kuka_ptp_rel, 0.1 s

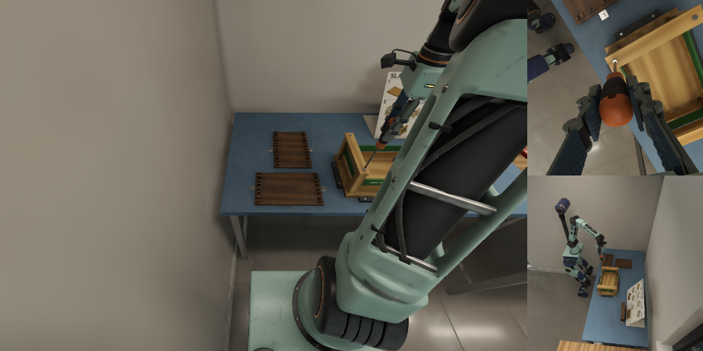R joints 12 14 -20 94 5 72 -108, 436 -216 322, 0 0 -100, 97 -24 0, 31. Torso joints 367. Base. Head 0 53. Camera -5 135 688, 61 0 -79, 0 -100 0

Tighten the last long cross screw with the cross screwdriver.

PTP_REL {A1 0.06, A2 0.09, A3 0.00, A4 0.11, A5 0.03, A6 -0.20, A7 -0.08}
GRIP(21.6)
